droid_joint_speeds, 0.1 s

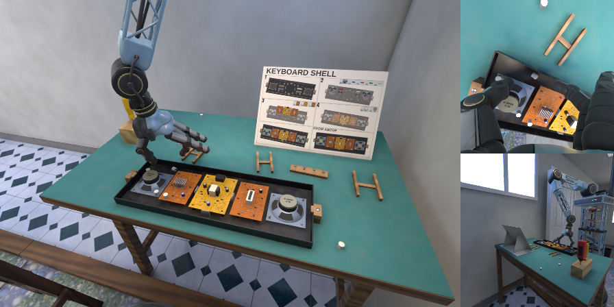R joints 10 77 20 123 35 -37 14, 509 71 75, 19 -4 -98, 58 -80 15, 78, tips 0 -59 176, 30 120 161, 0 42 173, -30 125 157. Torso joints 910. Base. Camera 87 -413 523, 69 41 -60, 48 -88 -4

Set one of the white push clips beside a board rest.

[0.05, 0.17, 0.13, -0.02, 0.10, -0.39, 0.40, 0.60, 0.000, 0.023, 0.000, 0.000, 0.000, 0.000, 0.000, -0.038, -0.025, 0.000, 0.000, 0.000, 0.000, 0.000, 0.000, 0.00]
